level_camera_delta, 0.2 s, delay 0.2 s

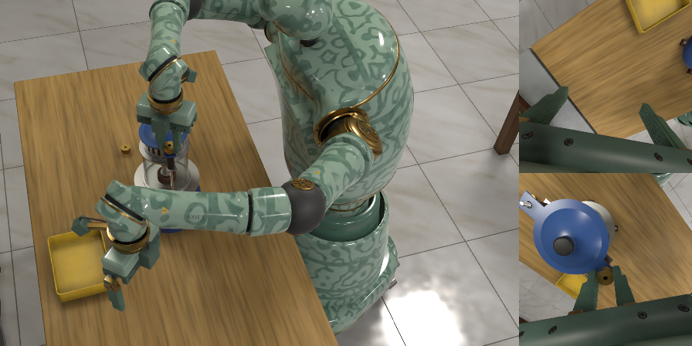R -138 1065 1001, 1 100 0, 96 -1 -27, 23. L -169 1072 679, 0 100 2, 42 -2 91, 110. Base. Camera 1361, 4 75 66, 100 -5 0

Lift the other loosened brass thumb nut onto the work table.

R500500501500401500478 L500500500 B500500500
